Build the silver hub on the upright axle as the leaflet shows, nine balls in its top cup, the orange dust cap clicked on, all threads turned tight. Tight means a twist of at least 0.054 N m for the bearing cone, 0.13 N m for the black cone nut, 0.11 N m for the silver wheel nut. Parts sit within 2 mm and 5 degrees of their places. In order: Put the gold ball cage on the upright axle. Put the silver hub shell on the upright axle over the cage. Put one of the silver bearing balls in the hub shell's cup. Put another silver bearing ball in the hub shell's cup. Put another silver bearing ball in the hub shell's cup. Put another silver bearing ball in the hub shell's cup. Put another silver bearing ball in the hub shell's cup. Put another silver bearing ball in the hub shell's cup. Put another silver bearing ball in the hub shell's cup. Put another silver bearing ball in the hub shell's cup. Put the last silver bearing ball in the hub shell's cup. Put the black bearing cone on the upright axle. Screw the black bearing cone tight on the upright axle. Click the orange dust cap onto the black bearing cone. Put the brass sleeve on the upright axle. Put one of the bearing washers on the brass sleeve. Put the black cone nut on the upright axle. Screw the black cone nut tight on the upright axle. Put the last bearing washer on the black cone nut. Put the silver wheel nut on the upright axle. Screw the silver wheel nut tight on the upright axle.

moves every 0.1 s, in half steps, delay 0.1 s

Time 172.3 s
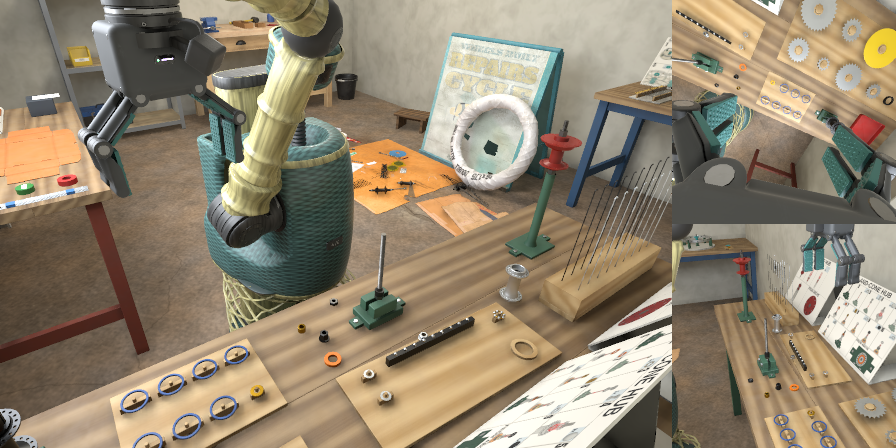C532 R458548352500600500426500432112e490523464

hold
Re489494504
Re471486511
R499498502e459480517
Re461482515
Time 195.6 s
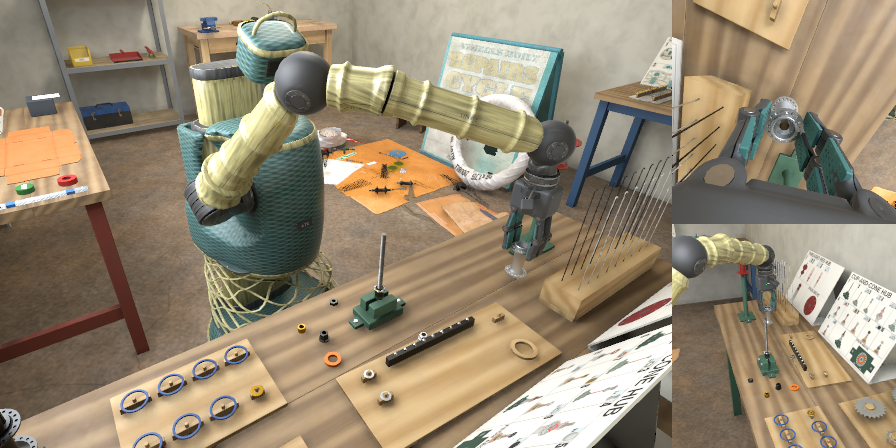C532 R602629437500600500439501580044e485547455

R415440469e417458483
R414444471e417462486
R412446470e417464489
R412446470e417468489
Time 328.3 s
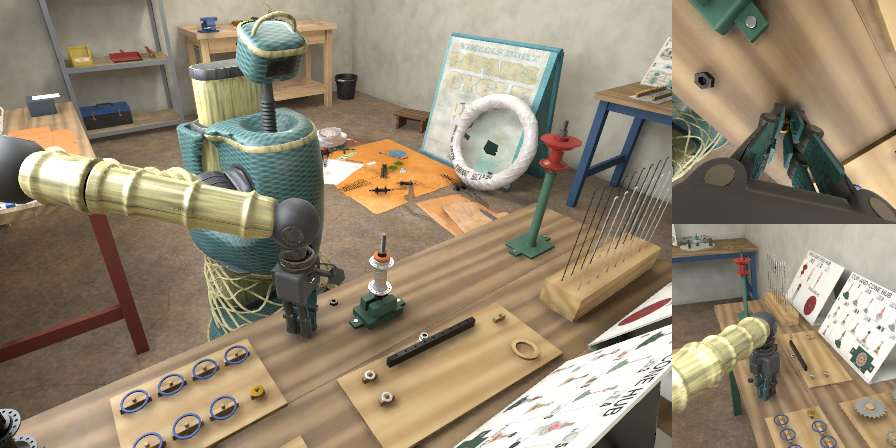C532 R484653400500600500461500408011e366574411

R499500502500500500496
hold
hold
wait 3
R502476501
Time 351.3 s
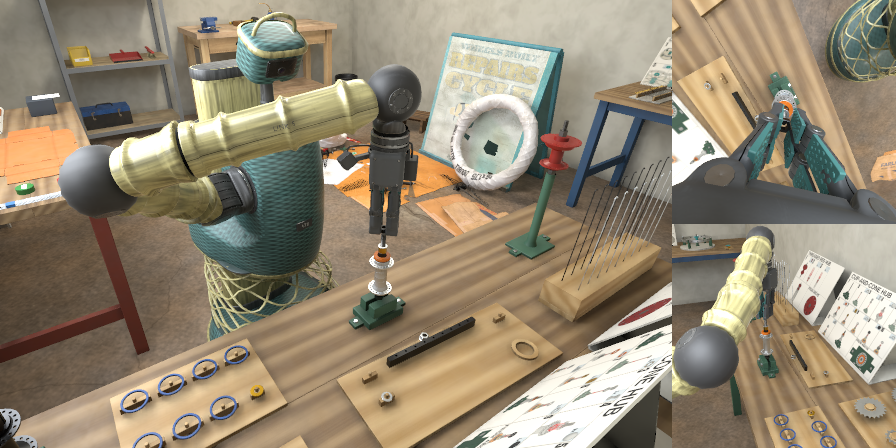C532 R523602412499600500519500598013e408574400

R502512501
R500512500
R499510502
R502512501
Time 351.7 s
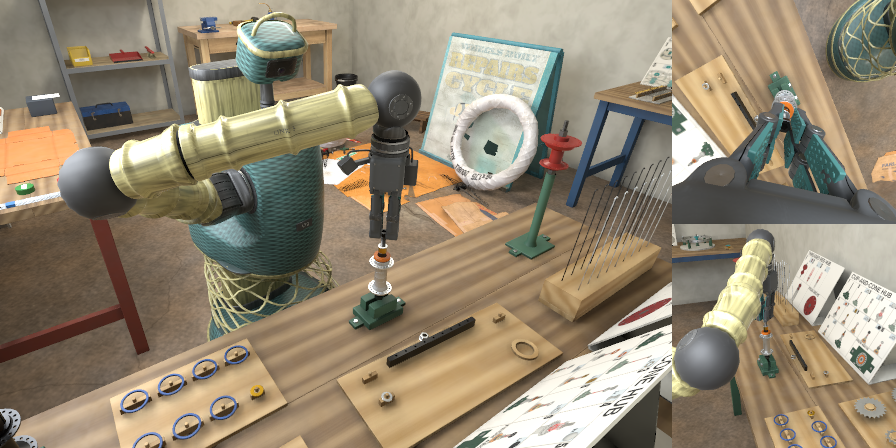C532 R524604412500600500519500598013e408574400

R500512500
R500510500
R500510500
R502510501
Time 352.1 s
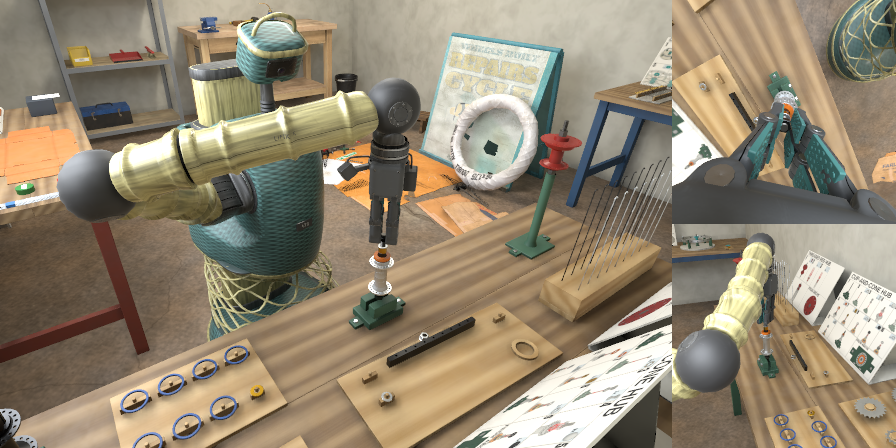C532 R524607412499600500519500598013e407575399

R502512501
R502510501
R500508500
hold
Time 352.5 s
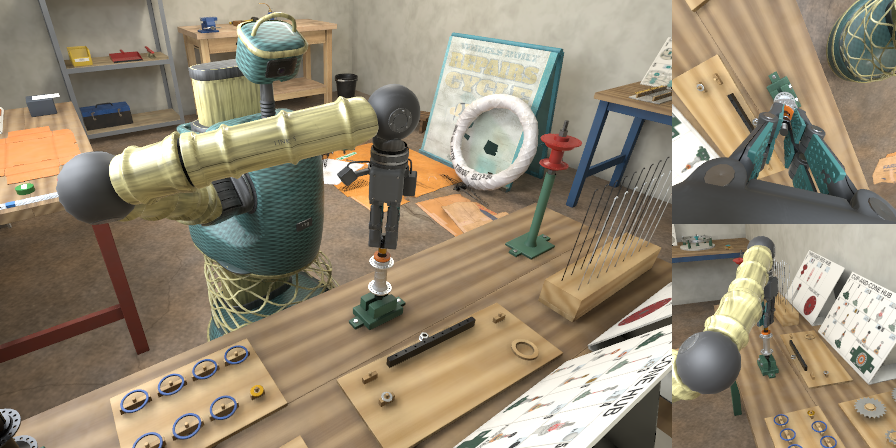C532 R524609412499600500519500598013e407576399

hold
R502502501500542500500e498494503
R502500501501586498500
R500500500501604498500e491470518
R500500500501606498500
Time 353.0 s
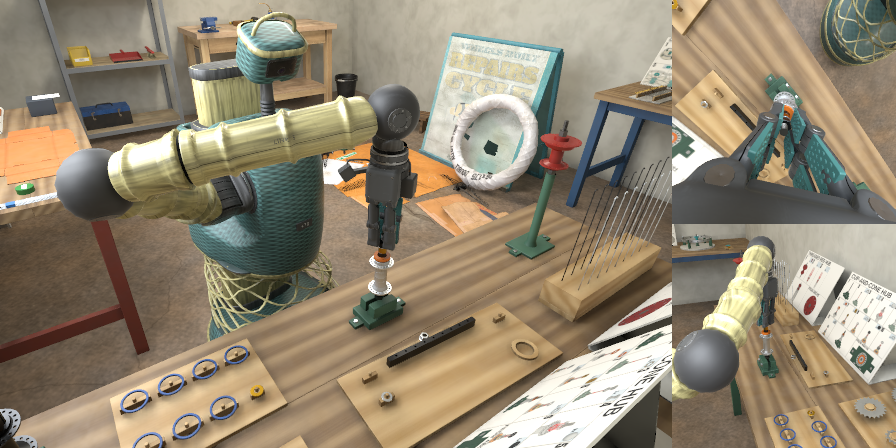C532 R524609412500600500547500588013e406574400

R500500500500604500500e491468521
R500500500500606500500
R499500502501606498500e493466525
R499500502501604498500
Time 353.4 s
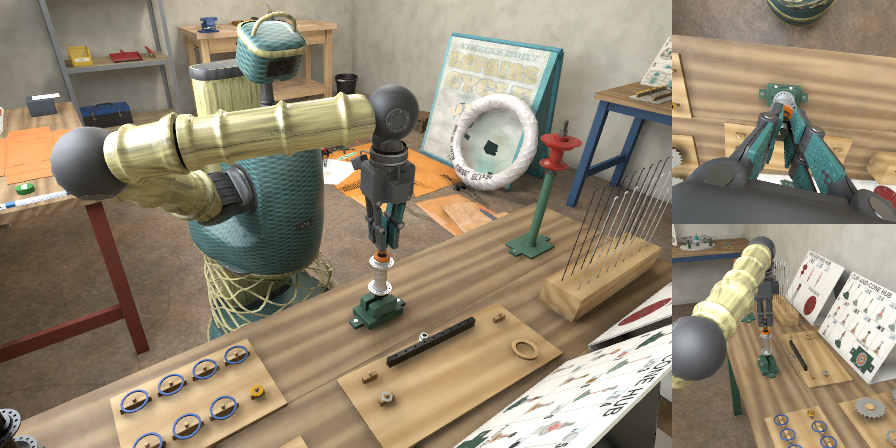C532 R523609412500600500596500528013e404567405

R499500502503604500500e493464528
R499500502502606501500
R499500502502606501500e498462532
R499500502500606500500
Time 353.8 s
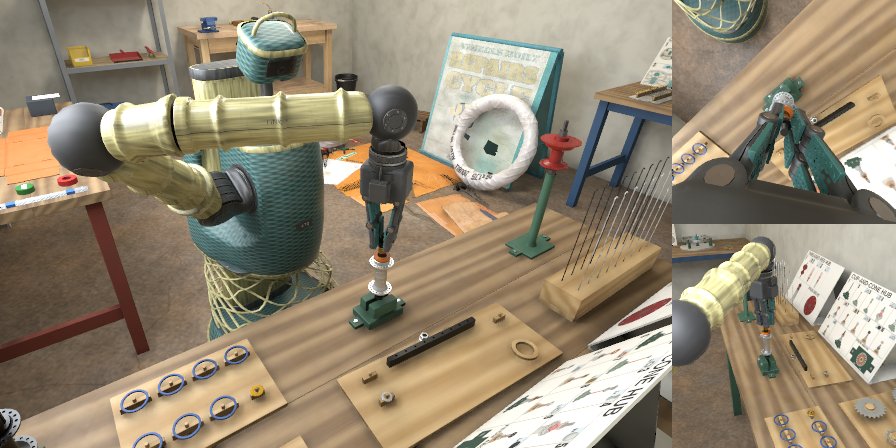C532 R523609412501600501588500453013e403559411

R499500502500604500500e499460537
R499500502502604501500
R498500503503606500500
R498500503501606498500e503454545
